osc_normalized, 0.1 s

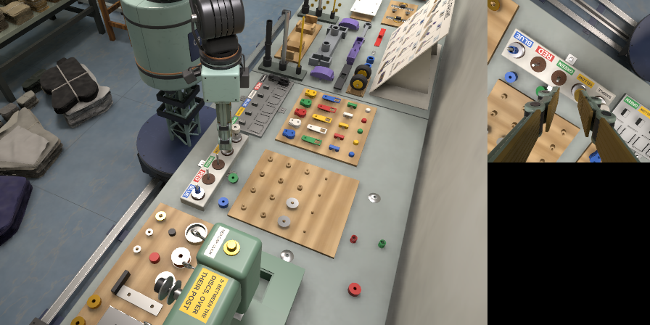R 483 -461 891, 0 0 -100, -43 90 0, 37. Base. Camera 817 -1062 1590, -27 59 -76, 91 42 0

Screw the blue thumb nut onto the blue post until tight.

[0.021, -0.050, -0.001, 0.000, 0.001, 0.218, 0.58, 0.000, 0.000, 0.000]
